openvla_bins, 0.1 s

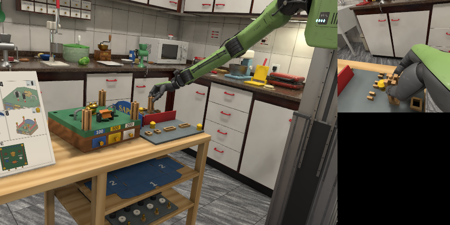R -88 -69 1409, -55 80 -23, -69 -28 67, 5, tips 16 34 124, 15 64 125, 7 44 67, -10 41 59. Base. Camera 1225, 12 -95 -28

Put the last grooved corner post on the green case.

129 122 126 128 128 127 0 128 128 128 128 128 128 128 128 127 128 128 128 128 128 128
